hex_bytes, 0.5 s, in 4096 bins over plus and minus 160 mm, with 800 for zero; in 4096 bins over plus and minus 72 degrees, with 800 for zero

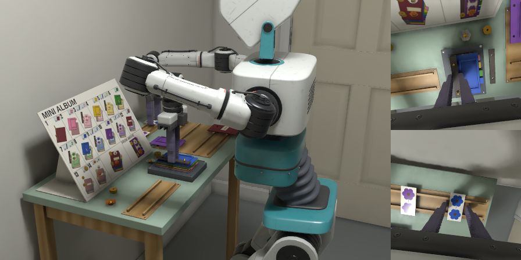R -171 714 1964, 0 100 0, 40 0 92, 52. L -70 678 1499, 0 100 0, 40 0 92, 17. Base. Camera 728, 0 36 93, 100 0 0

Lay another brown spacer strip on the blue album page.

7FD80181A800800800B777FD7FE81B800800800BF7800800800
